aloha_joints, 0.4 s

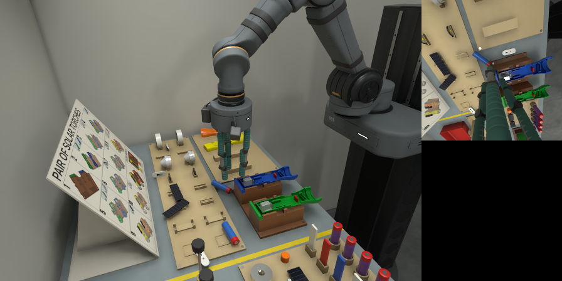R joints -29 30 25 109 -15 53 49, 544 62 893, 1 -2 -100, -89 -45 0, 40. Torso joints 703. Base. Camera 768 640 1324, -25 -84 -48, -95 31 -6
[-0.499, 0.524, 0.436, 1.906, -0.266, 0.925, 0.852, 0.31, 0.703, 0.000, 0.000, 0.000]

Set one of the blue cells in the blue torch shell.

[-0.421, 0.529, 0.521, 1.930, -0.236, 0.779, 0.660, 0.31, 0.703, 0.000, 0.000, 0.000]
